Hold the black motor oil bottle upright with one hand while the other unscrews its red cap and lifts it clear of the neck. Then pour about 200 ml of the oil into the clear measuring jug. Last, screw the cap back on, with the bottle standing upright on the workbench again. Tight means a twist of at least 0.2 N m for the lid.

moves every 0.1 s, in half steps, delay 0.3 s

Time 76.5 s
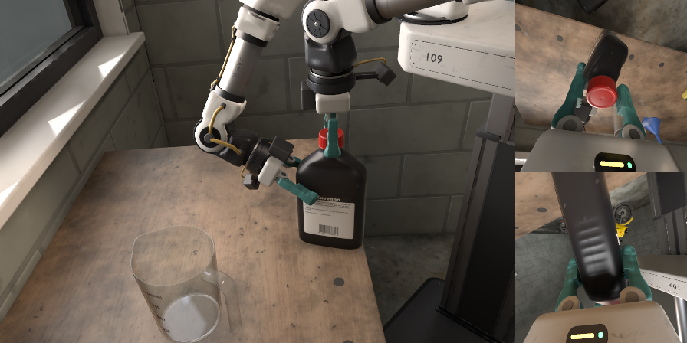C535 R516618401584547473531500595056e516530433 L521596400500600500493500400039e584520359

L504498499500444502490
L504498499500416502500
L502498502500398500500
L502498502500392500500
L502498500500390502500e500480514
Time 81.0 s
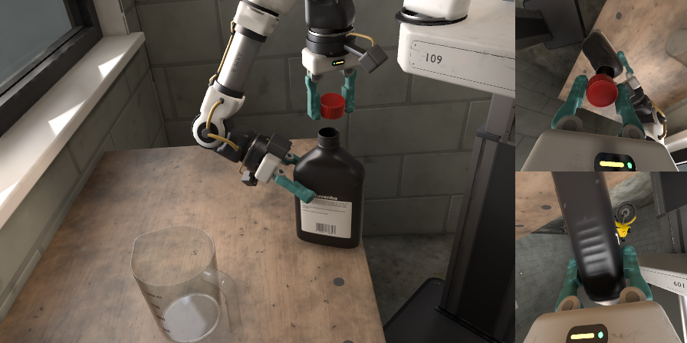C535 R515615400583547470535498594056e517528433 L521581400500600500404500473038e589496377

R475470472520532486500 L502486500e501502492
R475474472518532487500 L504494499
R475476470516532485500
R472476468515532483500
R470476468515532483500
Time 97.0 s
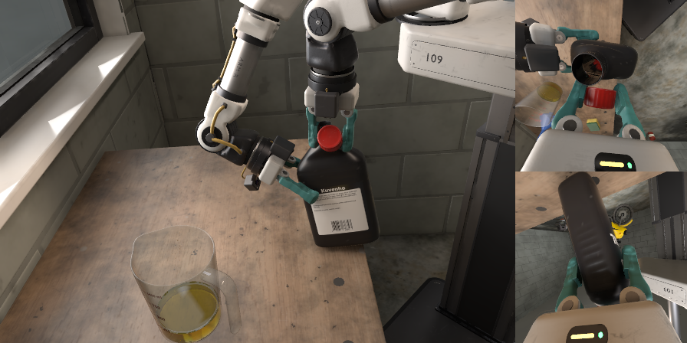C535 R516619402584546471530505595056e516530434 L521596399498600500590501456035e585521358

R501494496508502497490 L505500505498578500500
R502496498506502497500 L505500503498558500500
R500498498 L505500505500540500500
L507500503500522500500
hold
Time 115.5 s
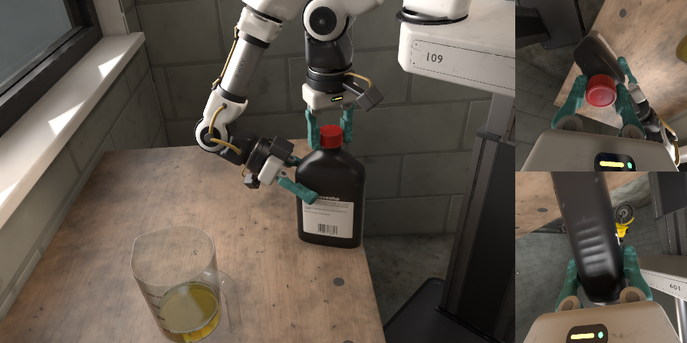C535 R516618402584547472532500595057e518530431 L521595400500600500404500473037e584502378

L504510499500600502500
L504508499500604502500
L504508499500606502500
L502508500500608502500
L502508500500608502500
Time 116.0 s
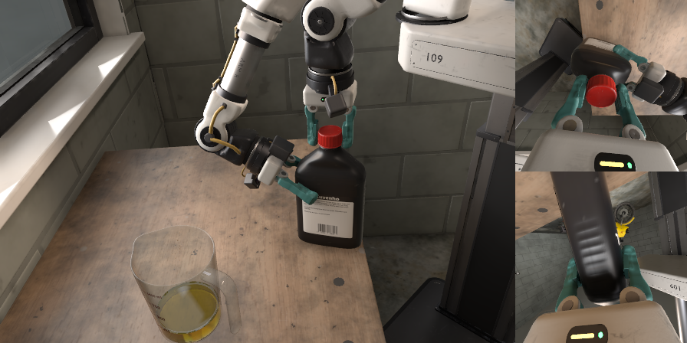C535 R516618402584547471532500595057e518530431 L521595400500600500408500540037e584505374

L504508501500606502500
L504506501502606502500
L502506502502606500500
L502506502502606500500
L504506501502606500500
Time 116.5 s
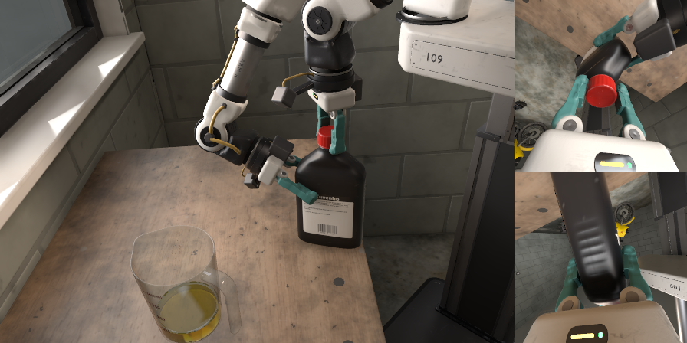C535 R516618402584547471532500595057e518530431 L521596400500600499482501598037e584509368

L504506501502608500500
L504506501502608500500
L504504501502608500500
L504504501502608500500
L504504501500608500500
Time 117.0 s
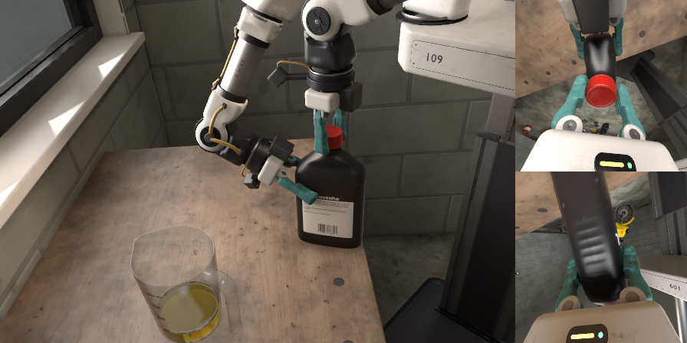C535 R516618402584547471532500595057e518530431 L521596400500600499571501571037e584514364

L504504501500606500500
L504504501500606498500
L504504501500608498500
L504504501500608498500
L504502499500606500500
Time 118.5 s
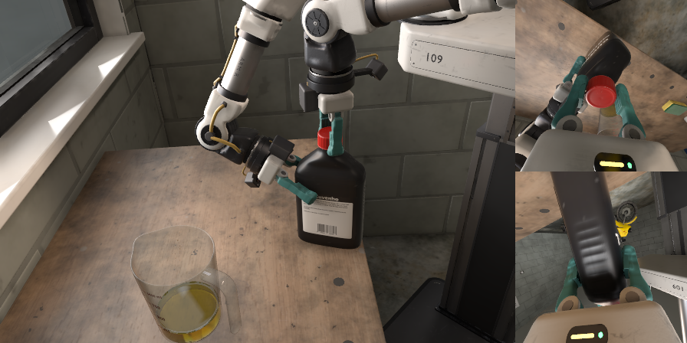C535 R516618402583547469535500594057e518529431 L521596400500600500517500401038e584524357

hold
hold
hold
hold
L504498501
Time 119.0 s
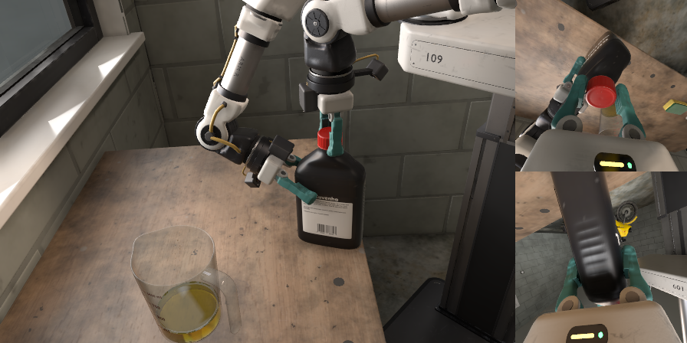C535 R516618402583547470534500594057e518529431 L521596400500600500515500401046e584524357

hold
R502498502
hold
L502496500
R500496500 L502492500
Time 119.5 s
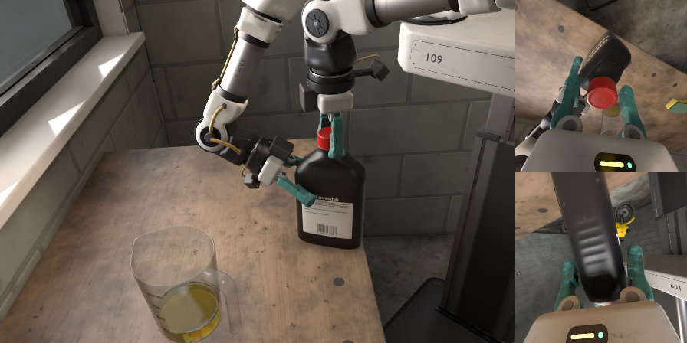C535 R516618402584547471532500595072e518530431 L521596400500600500513500401056e584524357

R494492503 L504484499
R483484507 L504466499
R470476513 L504444501
R456466517 L504428499
R445454521 L504420499
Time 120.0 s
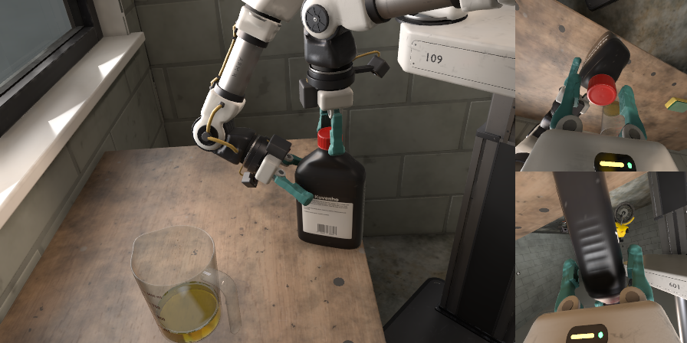C535 R515617402584547472532500595072e518530431 L521594400500600500513500401056e584524357

R442446520 L502428500
R446442519 L502448500
R458450515 L504470499
R473464511
R489480506
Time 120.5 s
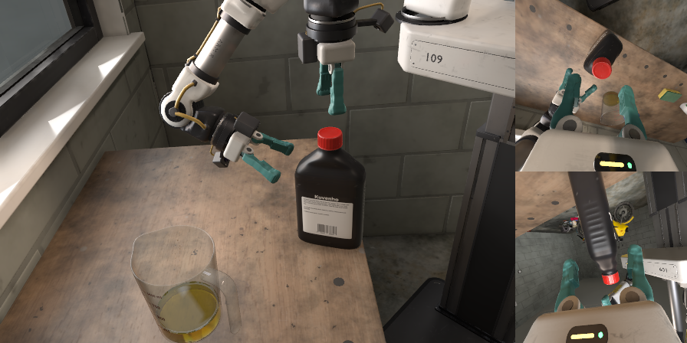C535 R501606407584547471532500595072e516529435 L521576400499600500513500401056e587516357

R498490502
hold
hold
hold
hold
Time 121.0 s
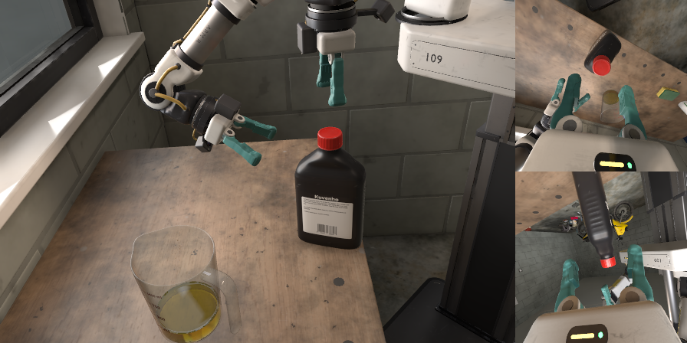C535 R495600409584547472532500595072e515529437 L521574400500600500513500401056e588515358

R504498499
hold
hold
hold
hold
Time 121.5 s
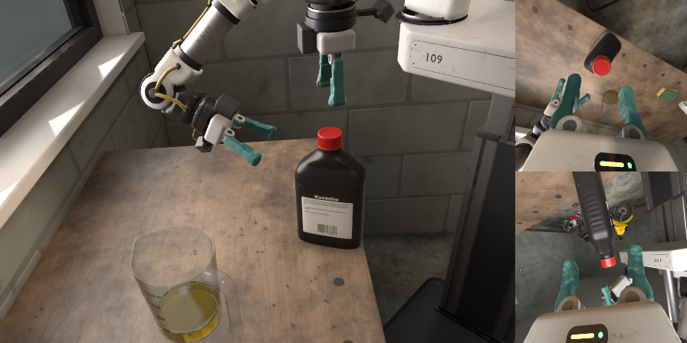C535 R495600409584547471532500595072e515529437 L521574400500600500513500401056e588515358

hold
hold
hold
hold
hold
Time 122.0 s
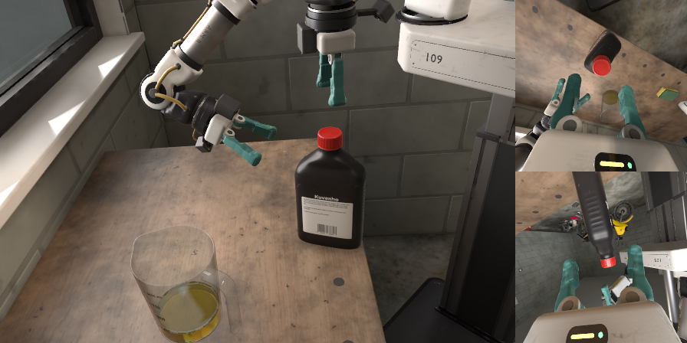C535 R495600409584547471532500595072e515529437 L521574400500600500513500401056e588515358

hold
hold
hold
hold
hold
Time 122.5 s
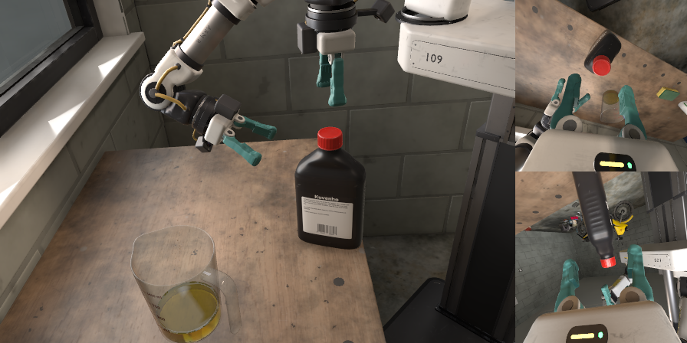C535 R495600409584547471532500595072e515529437 L521574400500600500513500401056e588515358

done
